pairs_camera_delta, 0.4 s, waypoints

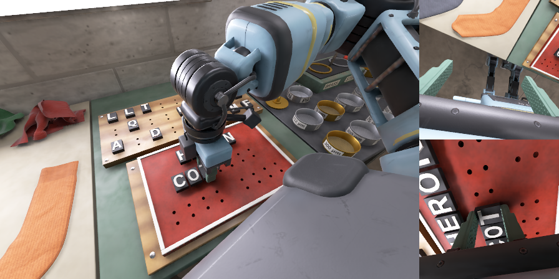R -8 65 379, 0 67 74, 44 67 -60, 37. L -303 48 7, 0 67 74, 79 -46 41, 110. Base. Head -38 48. Camera 1171, 0 -67 -74

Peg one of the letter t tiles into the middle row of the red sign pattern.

R: position x=+0 y=+2 z=+3 rotation rx=+0.0 ry=-0.1 rz=+0.0 grip=-37 | L: position x=+0 y=+0 z=+0 | base forward=+0 left=+0 turn_left=+0.0
